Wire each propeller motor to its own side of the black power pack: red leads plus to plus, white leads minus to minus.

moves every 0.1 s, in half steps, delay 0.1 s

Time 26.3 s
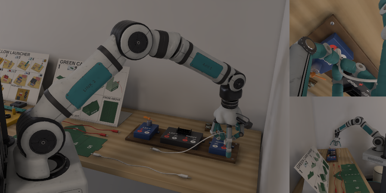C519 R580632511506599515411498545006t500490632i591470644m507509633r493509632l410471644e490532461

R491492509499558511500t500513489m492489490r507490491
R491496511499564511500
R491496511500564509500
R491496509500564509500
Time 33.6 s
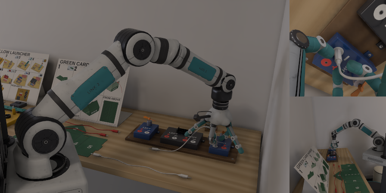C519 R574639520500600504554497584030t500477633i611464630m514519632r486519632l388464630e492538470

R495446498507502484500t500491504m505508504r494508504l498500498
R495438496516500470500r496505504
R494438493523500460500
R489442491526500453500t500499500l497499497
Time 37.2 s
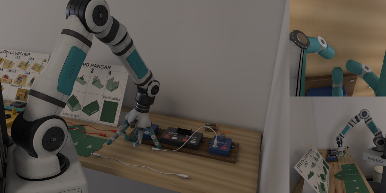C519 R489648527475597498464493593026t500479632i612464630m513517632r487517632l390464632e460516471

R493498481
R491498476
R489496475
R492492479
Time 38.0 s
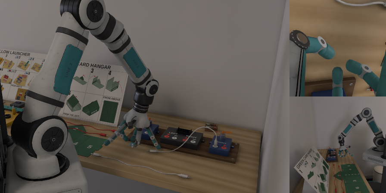C519 R489644522476597498467493594026t500479632i612464630m513517632r487517632l390464632e457513465

R594492492493552477500
R603496492495556473500
R594498492497552477500
R575498495500542480500
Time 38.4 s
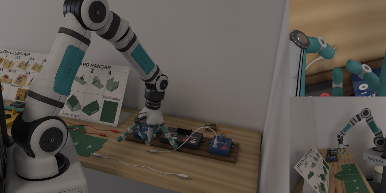C519 R508642521491600499501501600026t500479632i612464630m513517632r487517632l390464632e460514465

R544498496500524487500
hold
hold
hold
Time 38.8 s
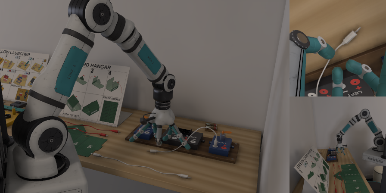C519 R519642520500600500521500598026t500479632i612464630m513517632r487517632l390464632e462515465

R496506498500498500500
R491516500500492500500
R484528501500486500500
R479538502502482501500
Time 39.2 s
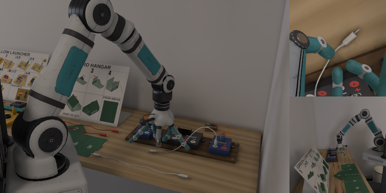C519 R518644520500600500519500598026t500479632i612464630m513517632r487517632l390464632e463515466

R482542501502484501500
R487538499501490498500
R492528499501494498500
R496518498
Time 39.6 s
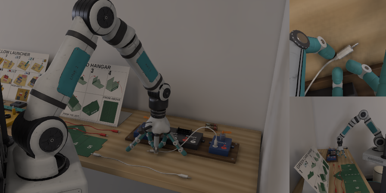C519 R515652521500600500508500600026t500479632i612464630m513517632r487517632l390464632e464518469

R501508498
Rr500502501
hold
Rt500501500i501499499m499499500r501501501l498499498
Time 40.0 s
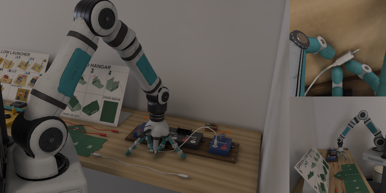C519 R514655521501600501507499600024t500479632i612464630m513517632r488515631l390464632e465518470

Rt500505500m497497500r502498501
Rr502498501
Rt500505500m497496500r503498501
Rt500504500m497496500r503497501l498499498
Rt500504500m497496500
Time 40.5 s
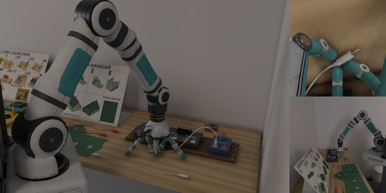C519 R515655521501600501507499600017t500484632i612463630m510514632r490513632l389464631e465519470

Rt500504500m497496500r503496500
Rt500500501m499500500r503496500
Rt500499500r503496500
Rt500502499m499498499r501499499
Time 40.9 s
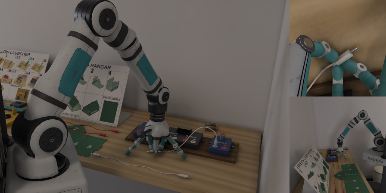C519 R515655521501600500507500600009t500487633i612463630m508511633r493510633l388463630e465519470

Rt500506496i498501502m497496497r501498497l501501501
Rt500508494i495502505m496494495r502496495l505502504
Ri493503507l507503506
Ri493502506m496494496r503495496l507502506
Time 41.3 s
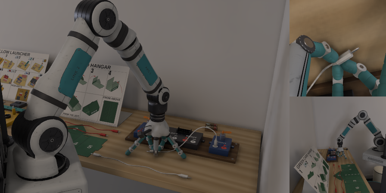C519 R515655521500600500507500600008t500488632i611464631m507511632r494509632l391465632e465519470

Rt500506496i493502506l506502504
Ri493502506l505501504
hold
Ri493502505l506502504
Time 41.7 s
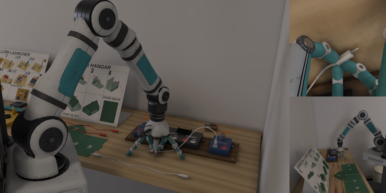C519 R515655521501600500507500600007t500488632i607465635m507510632r494508632l395466636e465519470

R499498497
R499496497502502501500
R499490497502506501500
R501480498500514500500
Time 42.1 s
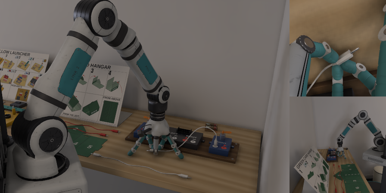C519 R515654521500600500508500600007t500488632i601467639m507510632r494508632l399468639e465518470

R500470500501526498500
R502460501503538499500
R503456499502550501500
R504456500502558501500
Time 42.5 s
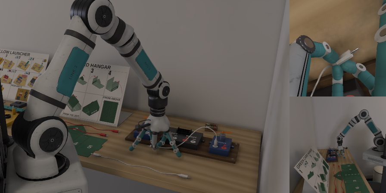C519 R515648521501600500525500597007t500488632i596468642m507510632r494508632l405470643e463516467

R504462500500562500500
R503468499500564500500
R503478499500564500500
R503486499500564500500
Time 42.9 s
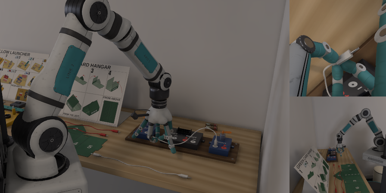C519 R516641522500600500565500576007t500488632i596468642m507510632r494508632l405470643e460514464

R503492499500562500500
R501496498502562501500
R501498498502564501500
R501498498500564500500
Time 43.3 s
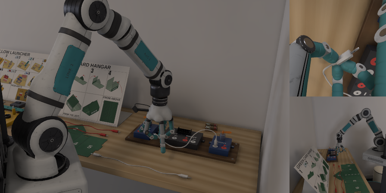C519 R516639522500600500592500539007t500488632i596468643m507510632r494508632l405470643e460514464

R500500500500562500500
R500504500500560500500
R503514503500556500500
R504524506500548500500
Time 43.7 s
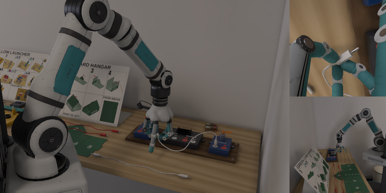C519 R517639522500600500600500493007t500488632i596468643m507510632r494508632l405470643e460514464

R506530511500536500500
R507532514503524499500
R505526513502514501500
R506516511500506500500
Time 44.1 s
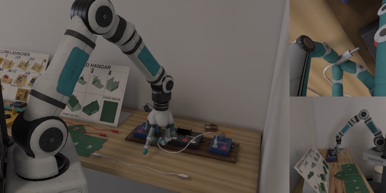C519 R518646525500600500594500466007t500488632i596468643m507510632r494508632l405470643e464517468

R506506511501502498500
R504500511
R501492507
R502484505
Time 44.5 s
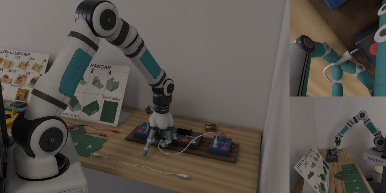C519 R519648527500600500593500463007t500488632i596468643m506510632r493508632l405470643e466519471

R502482505
R504482506
R504482506
R504482506503500499500
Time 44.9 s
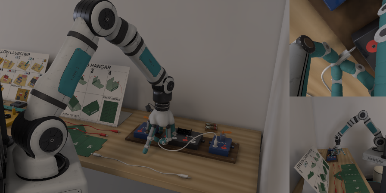C519 R519646527500600500593500463007t500488632i596468643m505510633r492508632l405470643e465518470

R503482508505500498500
R503482508508500497500
R503482508509500495500
R505484509511500496500
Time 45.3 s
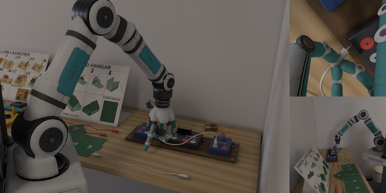C519 R520643529501600503593500463008t500487633i596468643m505511633r493508631l405470643e464517469

R505486509511500496500
R503486508511500496500
R502488510511500494500m498497497r504496497
R504490511511500496500t500505496m498498498r504497497
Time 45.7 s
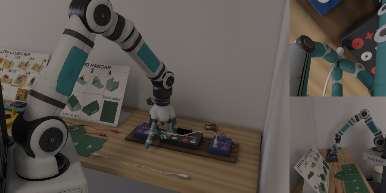C519 R521640532504599510593500463006t500488633i596468643m506508632r493508632l405470643e462516467

R506492511508500497500
R504492511505500498500
R501484503
R498474495
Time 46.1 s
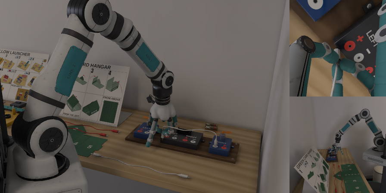C519 R522639534507599516593500462006t500489632i596468643m507508632r493509633l405470643e461515466

R497470492
R496476494
R497484497
R499494497t500505497
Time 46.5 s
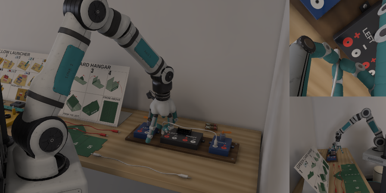C519 R522634534507598516593500463006t500489632i596468643m507508632r493509633l405470643e459513463

Rm497497497r504496496
hold
Rt500505496r504495496
R500496496500498500500t500507495i504499497m496496496r505494495l495498496
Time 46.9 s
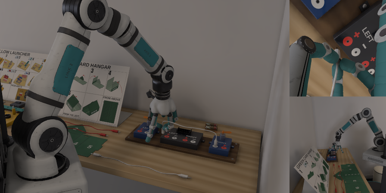C519 R522633534507598516593500463006t500489632i596468643m507508632r493509633l405470643e459513463

R502492486500492500500t500510492m494493493r507491492l494498496
R506488476498486499500t500511491m493492492r507490491
R513486466496472498500t500512490m493491492r508490491l495498497
R521484463492458499500
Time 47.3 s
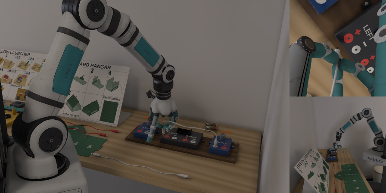C519 R522632531506599516595499468006t500489632i595469643m507508632r493509633l404469642e459513462

R534486469492446499500t500513489m493491491r508489490
R540492481493438497500
R544496491493434497500
R546496497493432497500
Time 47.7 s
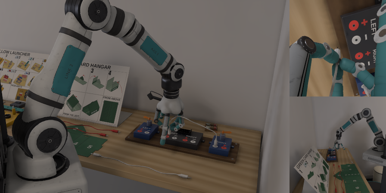C519 R529630525502599513600497505006t500489633i595469643m507508632r493509633l400467640e462513461

R547498499494432499500
R546498501494434499500
R546498501496434498500
R546498501496434498500
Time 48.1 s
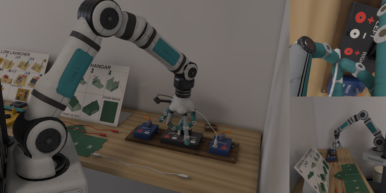C519 R539630525498600508585498552006t500489633i595469643m507508632r493509633l400467640e470518465

R546498505497436501500
R545498512497442501500
R540498514497452501500
R531498514499462502500
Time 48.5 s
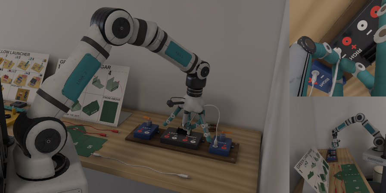C519 R549630527495600504553499585006t500489633i595469643m507508632r493509633l400467640e477525469

R517498510500480500500
R505498502500494500500
hold
hold
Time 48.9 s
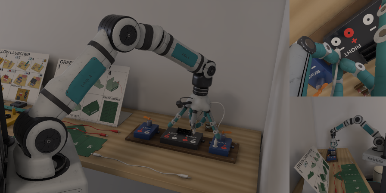C519 R553630529493600502537501593006t500489633i595469643m507508632r493509633l400467640e481529471

R499500497501500498500
R499504497
R498506499501500498500
R498508499501500498500
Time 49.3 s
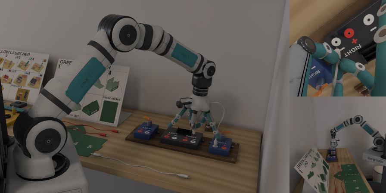C519 R553630529494600502537500593006t500489633i595469643m507508632r493509633l400467640e481529471

R499510497502500496500
R497510497
R497508497499500497500
R499510497499500497500
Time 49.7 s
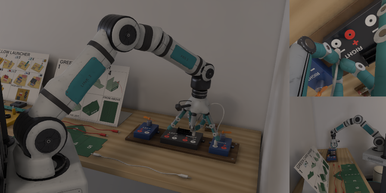C519 R553633529496600503537499593006t500489633i595469643m507508632r493509633l400467640e481529471

R499510497
R499510497
R499510497
R499510497501500498500
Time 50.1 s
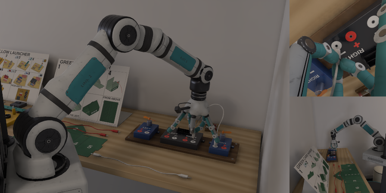C519 R553635529497600502537499593006t500489633i595469643m507508632r493509633l400467640e481529472

R499508497
R499508497
R499512497
R499514497
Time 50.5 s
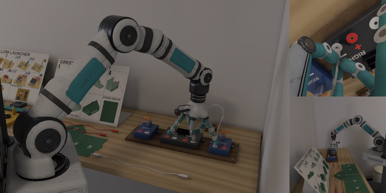C519 R553637529498600502537499593006t500489632i595469643m507509632r493509633l400467640e481530472

R499514497
R497516497
R497516497
hold
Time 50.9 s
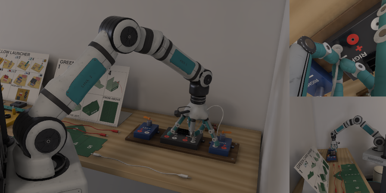C519 R553639529498600503537498593006t500489632i595469643m507509632r493509633l400467640e482530472

hold
hold
hold
R497504497
R497502497t500509492i504499498m494492493r506491492
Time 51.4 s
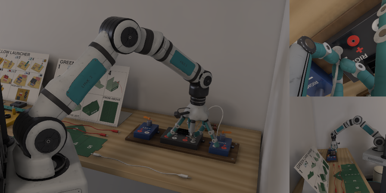C519 R553640529498600503537498593006t500489632i595469643m507509632r493509633l400467640e482531473

Rt500503498i501500499m498497498r502497498
Rt500499500i499500500m500501500r500501500
Ri499500501
Rt500499500m501501500r499501500
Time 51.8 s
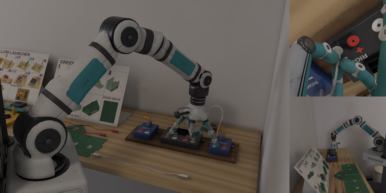C519 R553640529498600502537498593006t500489632i596469643m507509632r493509633l400467640e482530473

Rt500498500m501502500r499502500
Rt500496500i502499499m502503500r498504500l498499498
Rt500492500i507498495m504506500r495507500l494498496
Rt500492500i508497494m504507500r495507500l493498494
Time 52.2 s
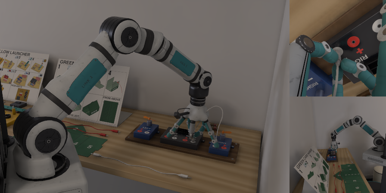C519 R553640529498600502537499593010t500487632i596469642m508510632r492511633l400467640e482531473

Ri512497491r497504500l491497492
Rt500498501l492498493
Ri508498494
R498496499t500498500m502502500r499502500l496499497
